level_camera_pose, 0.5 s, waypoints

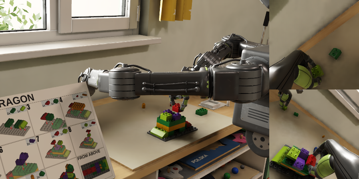R 193 446 1305, -2 100 0, -64 -2 77, 15, tips 15 26 124, 15 68 125, 7 45 63, -10 43 56, -22 42 51. L -197 525 1308, 0 100 0, 74 0 -68, 20, tips 15 -22 125, 15 -70 126, 7 -44 74, -10 -40 66, -21 -39 60. Base. Camera 558, 2 28 96, 100 -6 0
R548612576498600500436498577015t500500500i500500500m500500500r500500500l500500500 L451631577500600500574500432020t500500500i500500500m500500500r500500500l500500500 B500500500

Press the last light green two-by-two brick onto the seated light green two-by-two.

R548615576497600500436499577000t501510498i501490497r500499500 L451632577500600500574501432001t500489497i501513497m500500497r500500497l501500498
